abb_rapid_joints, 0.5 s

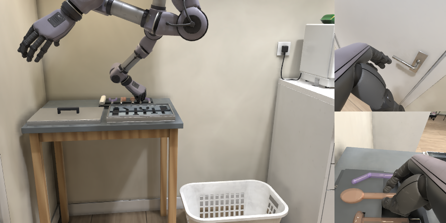R joints 3 7 43 -12 -83 -161, 195 -449 29, 2 -46 -89, -99 11 -7, 0, tips 15 35 124, 21 57 125, 5 44 67, -11 41 59, -27 38 54. L joints -27 3 136 -10 -65 80, 370 293 369, 50 -43 -76, -49 -86 16, 96, tips 15 12 123, 26 -105 124, 5 -106 125, -16 -106 122, -40 -102 103. Torso joints 737. Base. Camera -90 1201 439, 8 -96 -28, -100 -8 1
T_ROB_R: MoveAbsJ [2.8,7.3,43.3,-12.2,-82.8,-160.9], vmax, fine, tool0;
T_ROB_R: g_MoveTo 0.1;
T_ROB_R: Set_thumb [14.9,35.3,124.2];
T_ROB_R: Set_index [21.3,57.1,125.0];
T_ROB_R: Set_middle [5.0,43.8,66.8];
T_ROB_R: Set_ring [-11.5,40.6,59.2];
T_ROB_R: Set_little [-27.1,37.6,54.4];
T_ROB_L: MoveAbsJ [-26.9,2.7,135.9,-10.3,-65.0,79.7], vmax, fine, tool0;
T_ROB_L: g_MoveTo 96.0;
T_ROB_L: Set_thumb [15.0,12.0,123.1];
T_ROB_L: Set_index [25.9,-105.5,124.4];
T_ROB_L: Set_middle [5.0,-106.2,125.3];
T_ROB_L: Set_ring [-16.1,-106.4,121.7];
T_ROB_L: Set_little [-39.7,-102.0,103.2];
Set_torso [736.5];
Set_base [0.0,0.0,0.0];

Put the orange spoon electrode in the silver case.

T_ROB_R: MoveAbsJ [3.9,10.1,52.1,7.5,-97.4,-141.9], vmax, fine, tool0;
T_ROB_R: g_MoveTo 0.0;
T_ROB_R: Set_thumb [16.2,41.3,122.7];
T_ROB_R: Set_index [21.3,51.3,123.1];
T_ROB_R: Set_middle [5.0,44.8,64.8];
T_ROB_R: Set_ring [-11.4,41.3,58.0];
T_ROB_R: Set_little [-27.1,38.6,52.4];
T_ROB_L: Set_index [25.9,-105.4,124.4];
Set_base [-0.1,0.0,0.0];
